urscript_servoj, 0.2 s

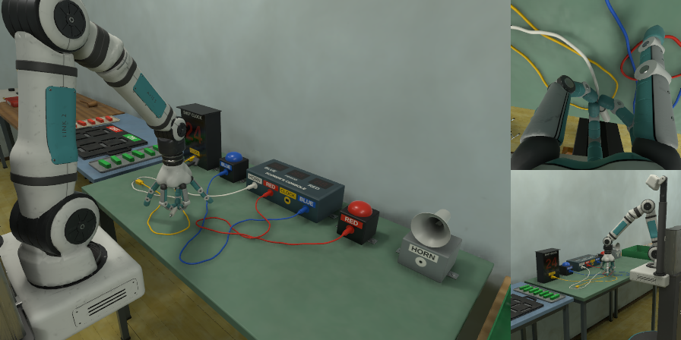R joints -23 5 132 0 43 152, 405 144 53, 0 0 -100, -63 -77 0, 4, tips 0 -9 132, 99 -32 141, 8 7 133, -8 6 133, -96 -31 142. Torso joints 562. Base. Camera -67 -647 582, 65 64 -41, 70 -71 2
servoj([-0.3941, 0.0908, 2.3068, -0.0023, 0.7440, 2.6539])
rq_move(249)
set_thumb([0.000, -0.009, 0.132])
set_index([0.099, -0.032, 0.141])
set_middle([0.008, 0.007, 0.133])
set_ring([-0.008, 0.006, 0.133])
set_little([-0.096, -0.031, 0.142])
set_torso([0.562])
set_base([0.000, 0.000, 0.0000])

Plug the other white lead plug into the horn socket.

servoj([-0.3710, 0.0895, 2.3077, -0.0051, 0.7495, 2.5981])
rq_move(255)
set_thumb([0.000, -0.007, 0.131])
set_index([0.102, -0.033, 0.138])
set_middle([0.004, 0.005, 0.131])
set_ring([-0.003, 0.004, 0.130])
set_little([-0.093, -0.030, 0.143])
set_base([0.000, 0.000, -0.0003])
